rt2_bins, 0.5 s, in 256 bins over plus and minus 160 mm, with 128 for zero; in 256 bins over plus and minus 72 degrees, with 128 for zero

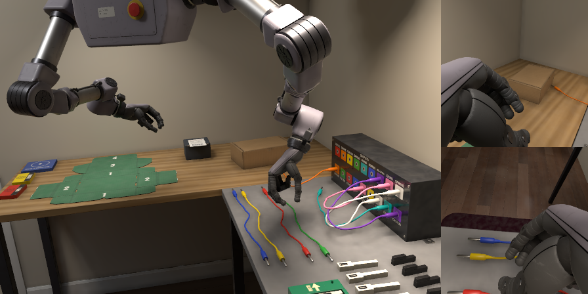R -4 -413 136, -33 -32 -89, -21 94 -27, 23, tips 15 28 124, 22 65 125, 5 66 125, -11 40 66, -27 38 60. L 258 131 253, 11 -66 -75, -97 8 -21, 22, tips 15 -28 124, 22 -65 125, 5 -66 125, -11 -40 66, -27 -38 59. Base. Camera -987 -615 596, 89 36 -29, 36 -93 -6

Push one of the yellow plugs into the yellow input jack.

0 91 140 81 159 107 154 194 128 128 128 128 128 128 128 128 128 128 128 128 128 128 128 128 128 128 128 128 128 196 128 128 128 128 128 128 128 128 128 128 128 128 128 128 128 128 128 128
